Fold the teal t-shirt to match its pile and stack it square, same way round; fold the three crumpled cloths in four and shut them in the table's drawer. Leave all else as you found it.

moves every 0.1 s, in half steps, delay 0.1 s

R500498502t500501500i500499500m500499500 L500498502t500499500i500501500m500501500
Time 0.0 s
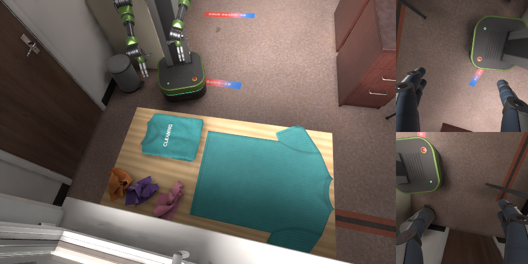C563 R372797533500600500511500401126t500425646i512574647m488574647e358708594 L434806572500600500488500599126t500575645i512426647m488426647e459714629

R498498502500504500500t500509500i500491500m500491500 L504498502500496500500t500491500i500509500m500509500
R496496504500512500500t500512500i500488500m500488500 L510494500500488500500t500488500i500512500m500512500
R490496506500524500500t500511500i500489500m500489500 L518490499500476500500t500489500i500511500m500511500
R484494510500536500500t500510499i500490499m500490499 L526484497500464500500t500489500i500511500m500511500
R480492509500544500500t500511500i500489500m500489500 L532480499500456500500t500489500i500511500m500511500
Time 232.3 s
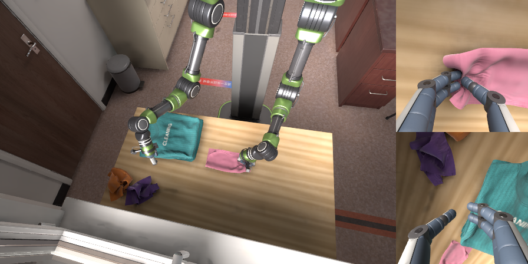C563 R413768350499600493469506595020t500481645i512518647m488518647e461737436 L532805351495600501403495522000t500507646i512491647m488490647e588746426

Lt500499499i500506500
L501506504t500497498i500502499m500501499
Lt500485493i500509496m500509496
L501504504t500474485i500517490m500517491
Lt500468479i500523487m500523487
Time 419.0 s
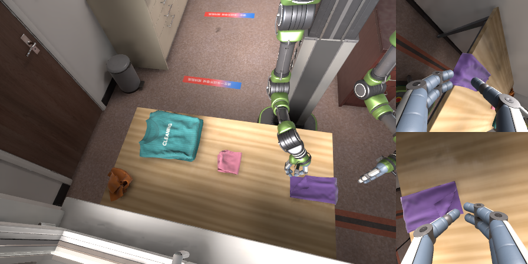C563 R587781327494596471407506536006t500488645i512511647m488511646e578748434 L665784319444575466429435474032t500525646i512476647m488476646e688751426

R557532467522534489500t500506498i500495499m500495499
R556536470520534490500t500495502i500503501m500504501
R554538471520534491500t500500501i500499500m500500501
R554542472518532492500t500496502i500503501m500503501
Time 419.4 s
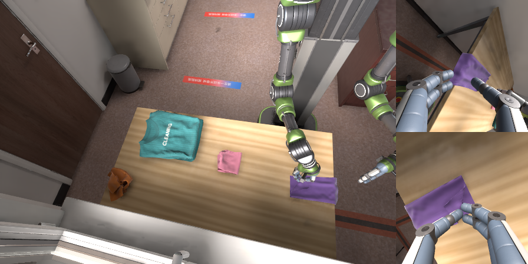C563 R597787322496599484416505554000t500493643i512507645m488507645e580746425 L665784319444575466429435474032t500525646i512476647m488476646e688751426

R552542473518532492500i500502501m500501501
R545546477517528493500
R536550480513524494500 L499498503
R522548489
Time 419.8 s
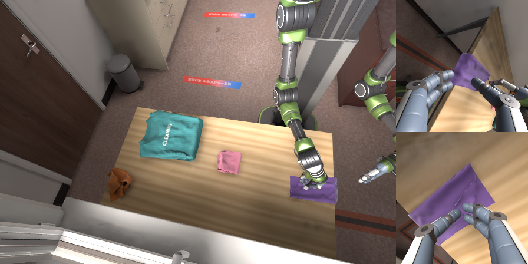C563 R606794317499600496428502569002t500490645i512509646m488510646e583743417 L665784319444575466429435474032t500525646i512476647m488476646e688751426

R511542496504508499500
R503526501
hold
hold
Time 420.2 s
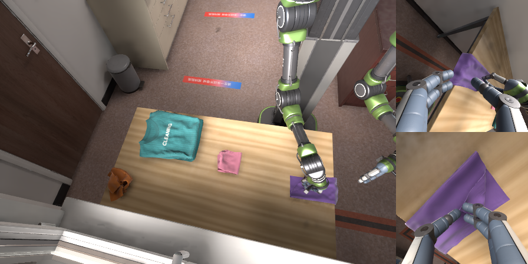C563 R609802316500600500432500574003t500489645i512509646m488510646e585742414 L665784319444575466429435474032t500525646i512476647m488476646e688751427

hold
hold
R498502501499498498500
R497508503
R492510509
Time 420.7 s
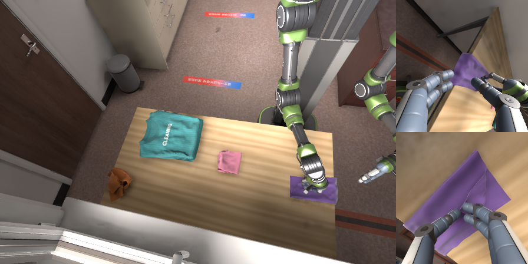C563 R609802316500600500432500574003t500489645i512509646m488510646e585742414 L665784319444575466429435474032t500525646i512476647m488476646e688751427

R488508514
R483504520
R480500523
R479500526
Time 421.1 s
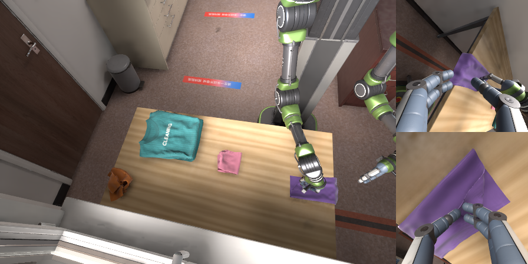C563 R607804317501600500432500573003t500489645i512509646m488510646e584742416 L665784319444575466429435474032t500525646i512476647m488476646e688751427

R477500526
R478498524
R476498524
R478498524
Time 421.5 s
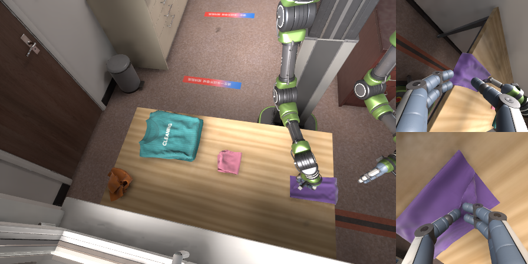C563 R603804321501600500432500573003t500489645i512509646m488510646e583744420 L665784319444575466429435474032t500525646i512476647m488476646e688751427

R478498524
R479500526
R479500526
R479500526
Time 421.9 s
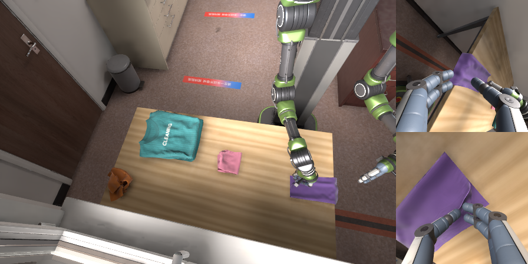C563 R600804325501600500432500573003t500489645i512509646m488510646e581746424 L665784319444575466429435474032t500525646i512476647m488476646e688751427

R479500526
R478496524
R478494524
R479488521
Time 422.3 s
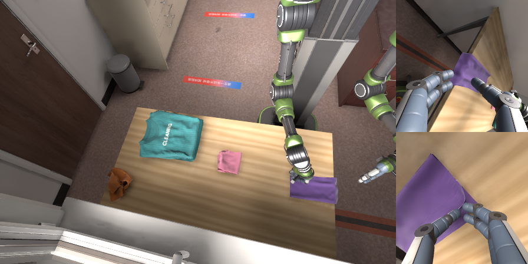C563 R596804329501600500432500573003t500489645i512509646m488510646e580747428 L665784319444575466429435474032t500525646i512476647m488476646e688751427

R479484521
R481482521
R481482521
R485478517
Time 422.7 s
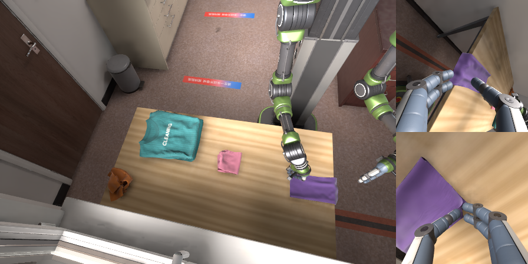C563 R593802332501600500432500573003t500489645i512509646m488510646e579748432 L665784319444575466429435474032t500525646i512476647m488476646e688751427

R488474514
R490472514
R490472514
R490472514
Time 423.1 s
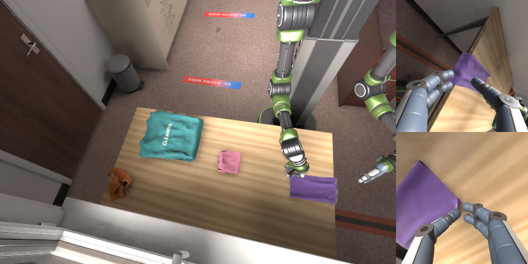C563 R591798334501600500432500573003t500489645i512509646m488510646e579748434 L665784319444575466429435474032t500525646i512476647m488476646e688751427

R489472512
R489470512
R489470512
R489472512
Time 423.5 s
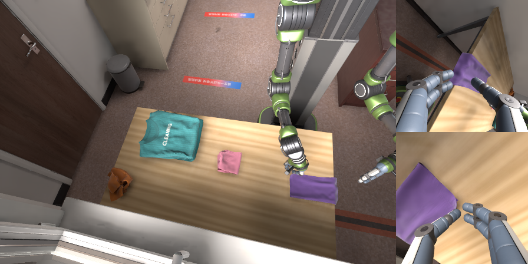C563 R589794336501600500432500573003t500489645i512509646m488510646e579749435 L665784319444575466429435474032t500525646i512476647m488476646e688751426

R490472514
R490472514
R488472514
R488472514
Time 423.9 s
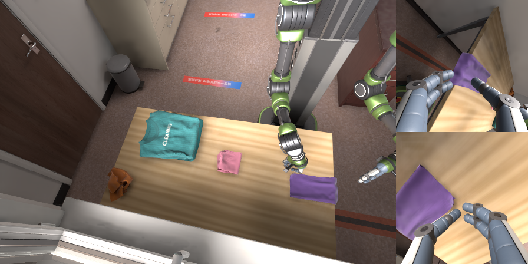C563 R587789338501600500432500573003t500489645i512509646m488510646e578749436 L665784319444575466429435474032t500525646i512476647m488476646e688751426

R488474514
R488474514
R488474514
R491476511
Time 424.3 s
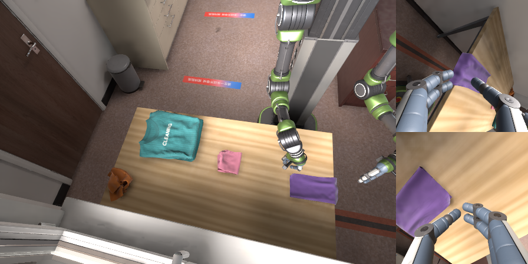C563 R585785340501600500432500573003t500489645i512509646m488510646e578749437 L665784319444575466429435474032t500525646i512476647m488476646e688751426

R493480511
hold
hold
hold
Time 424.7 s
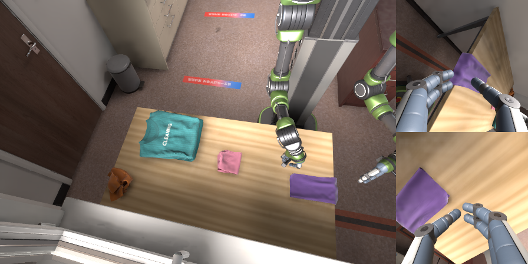C563 R584781342501600500432500573003t500489645i512509646m488510646e578749438 L665784319444575466429435474032t500525646i512476647m488476646e688751426

hold
R492490502498500501500 L498500501499502504500t500508500i500491500m500492501
R483480507494500502500 L497502499499504509500t500511500i500489500m500489501
R470466512492500502500 L497506497498508513500m500491500
R461456515490500503500 L496508495499512517500i500495500
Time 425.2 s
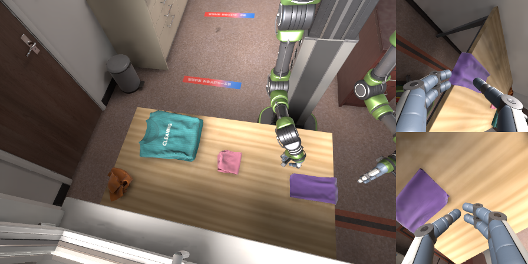C563 R583780342500600499432501573003t500489645i512509646m488510646e578749438 L665784319442574466430433474044t500531646i512470647m488470647e688751426

R453448517490500503500 L496510493498514520500
R451448518489500504500 L496510493498514521500
R451448518489500504500 L496510493496514522500
R451446518488500502500 L494510494499514523500
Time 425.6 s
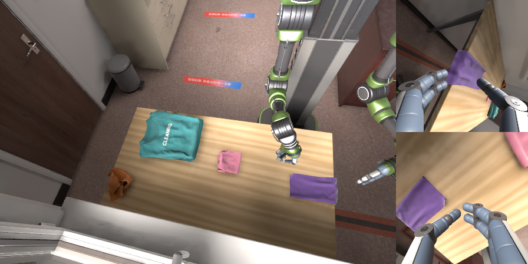C563 R576772344499600493432504573003t500489645i512509646m488510646e577750440 L664786318432567470436426480053t500536646i512466647m488465646e690750420

R450446516490500501500 L493510492496514522500
R451446518490500503500 L493510492498514521500
R452446515490500503500 L494510494496514522500
R451446518489500504500 L494510494498514521500
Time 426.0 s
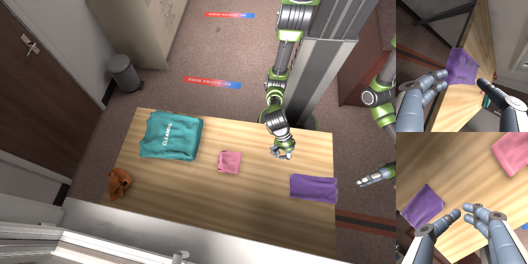C563 R568764346498599487432508573003t500489645i512509646m488510646e576750441 L663787316422557475445418486054t500536646i512466647m488465646e692749413

R451446518489500504500 L494512494498514521500
R451448518489500504500 L493512492498514521500
R451446518490500503500 L493512492496514522500
R452448515490500503500 L493510492496512522500
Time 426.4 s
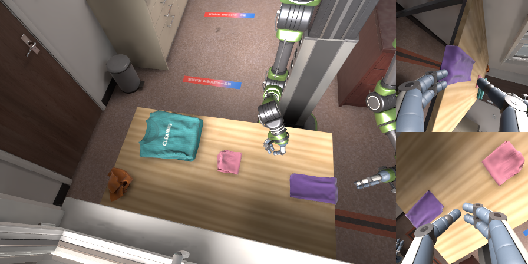C563 R560755349496598480432512572003t500489645i512509646m488510646e574750441 L661789315413546481455411491054t500536646i512466647m488465646e695747404

R459456515490500503500 L494508494498510520500
R468466512 L495506497500508515500
R482478510496500501500 L497502499501506508500
R491488505
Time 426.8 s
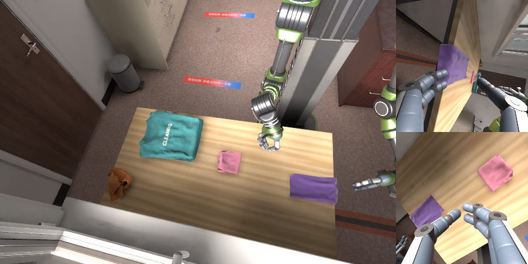C563 R553747351494597475431514571003t500489645i512509646m488510646e572749439 L660791314408535486465406495054t500536646i512466647m488465646e698742393

hold
hold
hold
R501504502 L501502502
R501516502e500516500 L501516502e501516497
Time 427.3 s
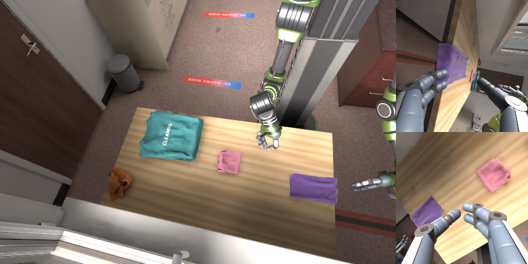C563 R551746351494597475431515571003t500489645i512509646m488510646e572749438 L660791313407534488466406495054t500536646i512466647m488465646e698741391

R501534502e500534500 L501532502e499534498
R499552503e501550502 L499552503e501548496
R499564503e502556506 L499564503e502548487
R499562503e502556506 L499564503e504548486
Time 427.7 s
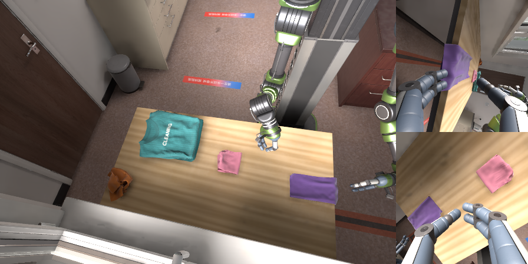C563 R552752351494597475431515571003t500489645i512509646m488510646e572753439 L660797313407534487466406495054t500536646i512466647m488465646e698745391

R501556502e501554502 L501556502e501550491
R501552502e500554500 L501552502e501552496
R501548502e499554496 L501546502e500554500
R499538503e495552491 L501538502e497560509
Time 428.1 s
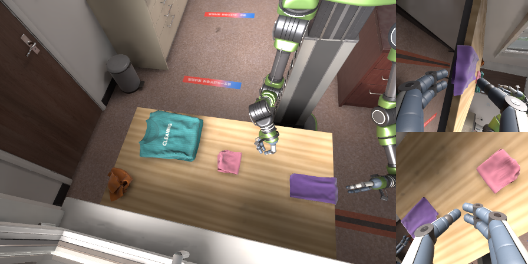C563 R552762351494597475431515571003t500489645i512509646m488510646e572762440 L660807313407534488466406495054t500536646i512466647m488465646e699754389

R499522503 Le497542509
hold
R501500502
hold
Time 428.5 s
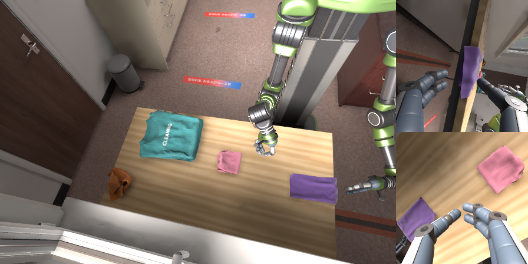C563 R551766351494597474431515571003t500489645i512509646m488510646e571769438 L660811313407534488466406495054t500536646i512466647m488465646e698761391

L499500503
hold
Li500499500m500499500
L498498501t500504500i500495500m500496500
L496498501
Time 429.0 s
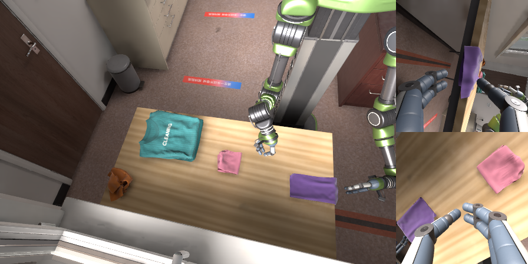C563 R552766351494597475431515571003t500489645i512509646m488510646e572769438 L660811313407534488466406495054t500536646i512465647m488465646e698761391

L492498501
L489500499m500498500
L487500498
L486500496
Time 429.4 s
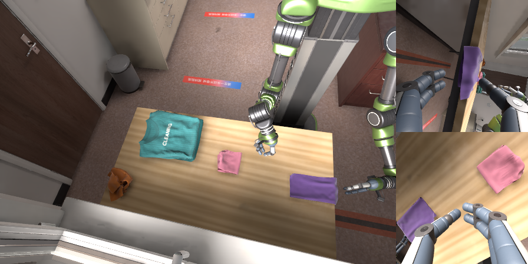C563 R552766351494597475431515571003t500489645i512509646m488510646e572769438 L659811313407534488466406495061t500540646i512461647m488462646e698761391

L484500497
L484500497
L485498498
L487498498
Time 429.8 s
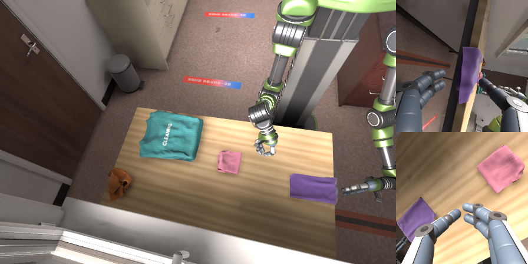C563 R552766351494597475431515571003t500489645i512509646m488510646e572769438 L656811312407534488466406495062t500540646i512461647m488461646e697761390

L487498498
L486500496
L486500496498500501500
L486500496
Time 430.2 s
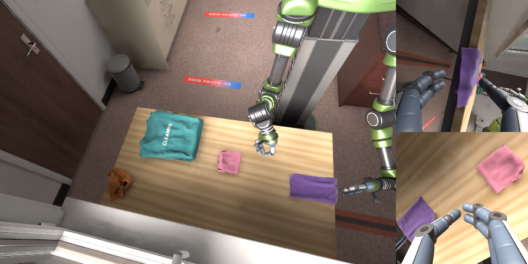C563 R552766351494597475431515571003t500489645i512509646m488510646e572769438 L654811311407534488466406495062t500540646i512461647m488461646e696761390

L486498496
L485498498
L485498500
L485498500
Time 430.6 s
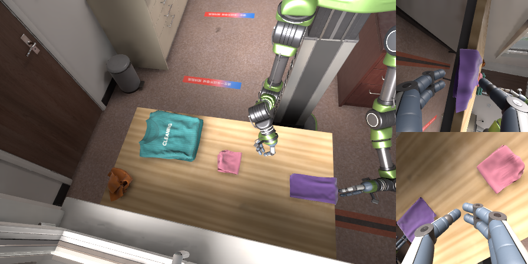C563 R552766351494597475431515571003t500489645i512509646m488510646e572769438 L652811311407534487466406496062t500540646i512461647m488461646e696760388

L485498500
L484498501
L484498503
L484498503
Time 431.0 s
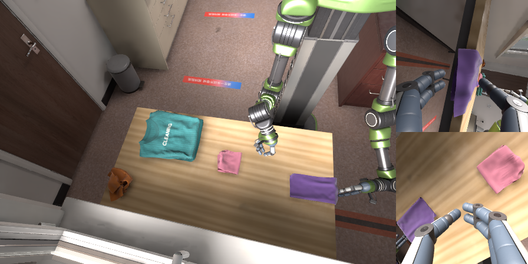C563 R552766351494597475431515571003t500489645i512509646m488510646e572769438 L649811310407534487466406496062t500540646i512461647m488461646e695761389

L486498502
L485498500
L485498500
L485498500
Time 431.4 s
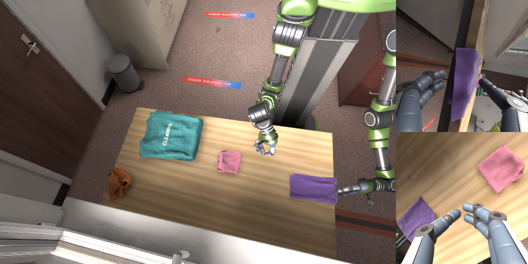C563 R552766351494597475431515571003t500489645i512509646m488510646e572769438 L647811310407534487466406496062t500540646i512461647m488461646e694761389

L486498502
L486500502
L484500503
L484498503
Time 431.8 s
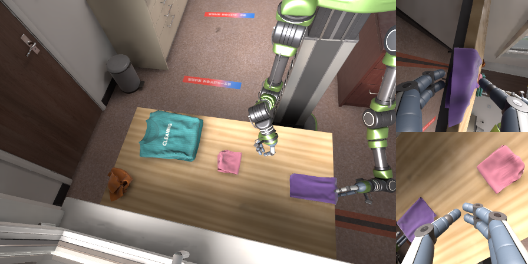C563 R552766351494597475431515571003t500489645i512509646m488510646e572769438 L644811310407534487466406496062t500540646i512461647m488461646e693761390

L484498503
L488496502
L490492501
L494488500
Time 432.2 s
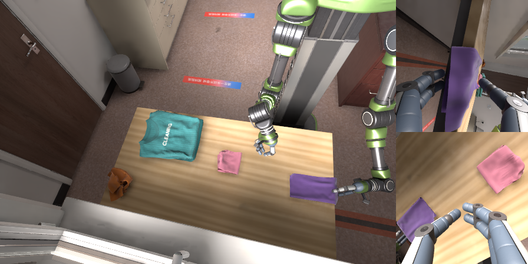C563 R552766351494597475431515571003t500489645i512509646m488510646e572769438 L642811310407534487466406496062t500540646i512461647m488461646e692761390

L498486501
L501484502
L504484501
L506484500
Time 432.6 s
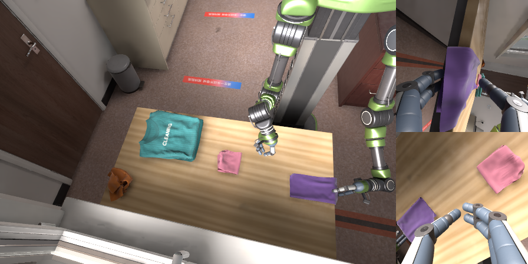C563 R552766351494597475431515571003t500489645i512509646m488510646e572769439 L641809310407534487466406496062t500540646i512461647m488461646e691762391

L508486499
L508486499
L507486502
L507484502
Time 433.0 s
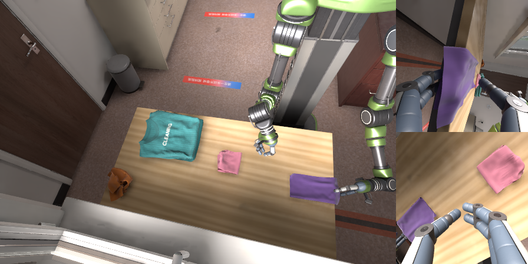C563 R552766351494597475431515571003t500489645i512509646m488510646e572769438 L643807310407534487466406496062t500540646i512461647m488461646e691763393

L504484501
L503484501
L501484502
L501484502
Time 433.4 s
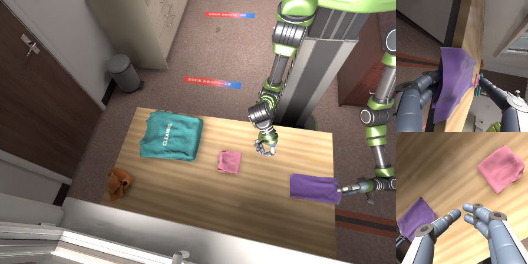C563 R552766351494597475431515571003t500489645i512509646m488510646e572769438 L643805310407534487466406496062t500540646i512461647m488461646e692763394

L501484502
L501486502
L501486502
hold
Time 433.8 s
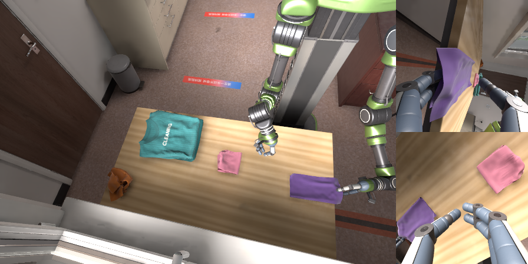C563 R552766351494597475431515571003t500489645i512509646m488510646e572769438 L644802310407534487466406496062t500540646i512461647m488461646e691764396

hold
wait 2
L501500502t500495500i500505500m500505500
L503502501499500498500
L503504501t500495500i500505500m500505500
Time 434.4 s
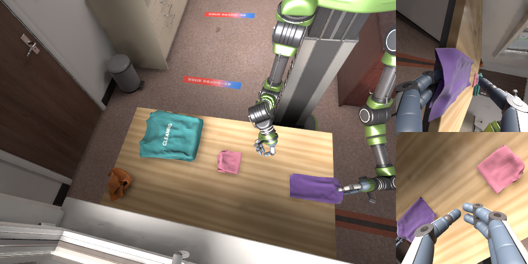C563 R552766351494597475431515571003t500489645i512509646m488510646e572769438 L644802310407534487466406496060t500539646i512462647m488462646e691764396

L504506501t500495500i500505500m500505500
L503506503t500495500i500505500m500505500
L505506503t500495500i500505500m500505500
L503506503t500495500i500505500m500505500
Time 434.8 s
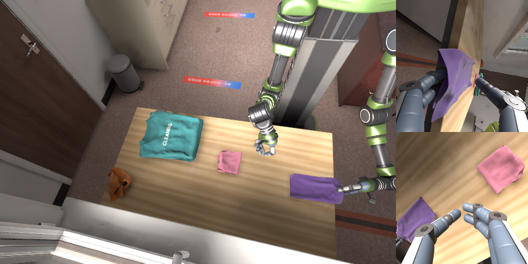C563 R552766351494597475431515571003t500489645i512509646m488510646e572769438 L644803310407535487466406496048t500533646i512468647m488468646e692764396

L503506503t500495500i500505500m500505500
L503506503t500495500i500505500m500505500
L505506503t500495500i500505500m500505500
L504506501t500495500i500505500m500505500
